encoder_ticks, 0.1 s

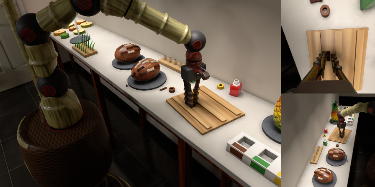R joints 24 -1 59 65 -1 58 -113, 556 -235 883, -3 0 -100, 100 0 -3, 19. Torso joints 119. Base. Camera 40 -921 1510, 31 77 -55, 89 -44 -11
2319,2042,2720,2785,2039,2707,759,19,119,0,0,2048

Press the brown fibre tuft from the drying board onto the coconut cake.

2318,2044,2720,2784,2039,2707,759,16,119,0,0,2048
